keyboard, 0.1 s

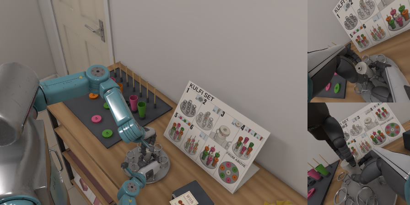R -21 1014 786, -18 34 92, 98 0 19, 16, tips 15 25 124, 16 68 125, 6 45 62. L -18 965 792, 0 100 0, -44 0 -90, 46, tips 15 -16 125, 21 -77 125, 4 -77 125. Base. Camera 1083, 0 67 74, 100 -1 0

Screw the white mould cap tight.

R> x15 L> e4 x17 index 0 1 0 middle 0 -3 0
